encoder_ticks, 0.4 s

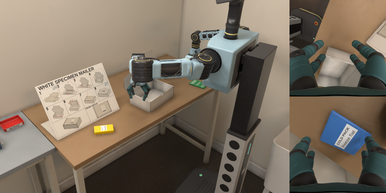R joints 54 67 -69 74 80 -75 -31, 479 -477 63, 0 -1 -100, 80 60 -1, 112, tips 19 -65 131, 19 66 131, -19 66 131, -19 -65 131. L joints 103 62 -116 116 89 -74 -107, 423 249 152, 0 0 -100, 94 35 0, 59, tips 18 38 131, 19 -38 131, -19 -38 131, -19 38 131. Torso joints 800. Base. Camera -428 1284 991, 52 -67 -53, -78 -62 1
2667,2807,1265,2887,2957,1195,1699,112,19,-65,131,19,66,131,-19,66,131,-19,-65,131,3218,2749,723,3362,3062,1210,829,59,18,38,131,19,-38,131,-19,-38,131,-19,38,131,800,0,0,2048

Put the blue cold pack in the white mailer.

2673,2794,1265,2882,2951,1190,1479,112,19,-66,131,19,67,132,-19,66,131,-19,-66,131,3218,2749,723,3362,3062,1210,829,60,18,38,131,19,-38,131,-19,-38,131,-19,38,131,800,0,0,2048
